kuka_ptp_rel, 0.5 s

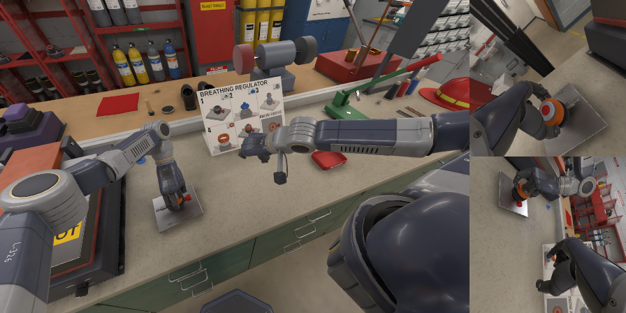R joints 74 102 -105 118 68 -31 -1, 473 -251 187, 34 -26 -91, 62 79 1, 33, tips 15 13 125, 15 80 125, 6 43 74, -10 40 66, -21 39 60. L joints -3 80 -98 32 112 -108 -145, 495 47 83, 0 0 -100, 100 -2 0, 59, tips 15 -9 125, 24 -83 126, 7 -83 125, -10 -40 66, -21 -39 60. Torso joints 672. Base. Head -22 47. Camera 108 -32 652, 63 -25 -73, -38 -93 0

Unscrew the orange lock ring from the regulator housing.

R: PTP_REL {A1 -0.08, A2 -0.05, A3 -0.01, A4 -0.03, A5 -0.08, A6 -0.05, A7 0.07}
L: PTP_REL {A1 4.91, A2 -0.32, A3 1.04, A4 4.19, A5 3.94, A6 4.93, A7 11.85}
L: GRIP(41.1)
L: SET_thumb({thumb_x 0.5, thumb_y -3.1, thumb_z 0.0})
L: SET_index({index_x 0.1, index_y 4.0, index_z 0.0})
L: SET_middle({middle_x -0.2, middle_y 3.3, middle_z 0.3})
